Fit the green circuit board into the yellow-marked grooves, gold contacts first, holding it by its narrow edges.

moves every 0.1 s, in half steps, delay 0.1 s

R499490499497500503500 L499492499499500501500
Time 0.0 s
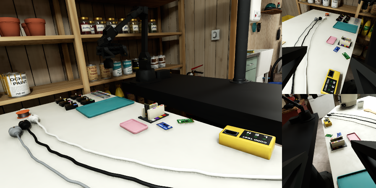C515 R478508449549538421415500447066 L567498329419539543553518583066

L487500515493508505500
L470514537481522510500
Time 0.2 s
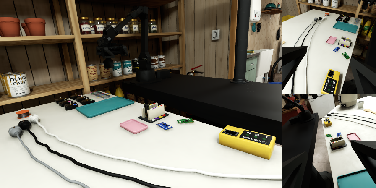C515 R478508449549538421415500447066 L566498330419540544554519582066

L451534567468542512500
L443554588459556509500
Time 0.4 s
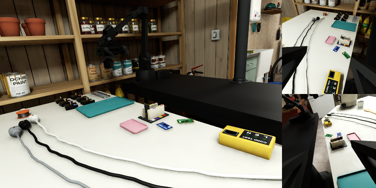C515 R478508449549538421415500447066 L563500334423541548561528574066

L438566600455564508500
L432568603450568509500
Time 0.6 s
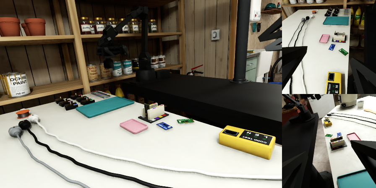C515 R478508449549538421415500447066 L560505340429545554570534563066

L432566600448572510500
L435564597448574510500
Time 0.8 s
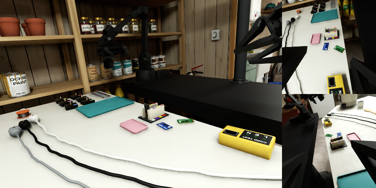C515 R478508449549538421415500447066 L554513351443554562582545536066

L439562593447574512500
L443560588447574512500
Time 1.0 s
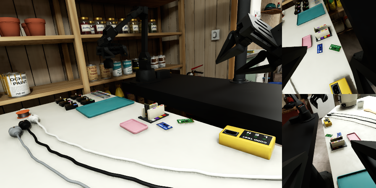C515 R478508449549538421415500447066 L551517357452560564585549517066

L448558582446576513500
L452556575447578512500
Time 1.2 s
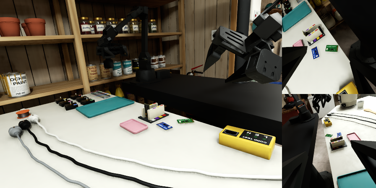C515 R478508449549538421415500447066 L546524366468571563584552485066

L457554566446578513500
L458552559446578513500
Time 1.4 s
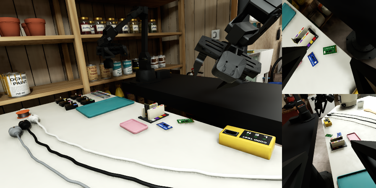C515 R478508449549538421415500447066 L543530371479579557577549460066

L462548552446578513500
L466544545446578513500
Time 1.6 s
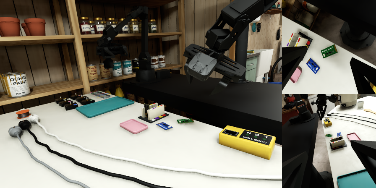C515 R478508449549538421415500447066 L541534375486585551568545442066

L469540534446578513500
L472538529446578513500
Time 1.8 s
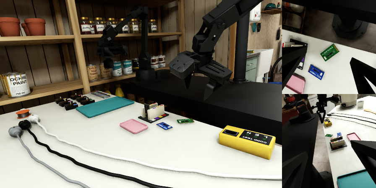C515 R478508449549538421415500447066 L538539379496593536547534419066

L473532521450574511500
L478526515454566510500
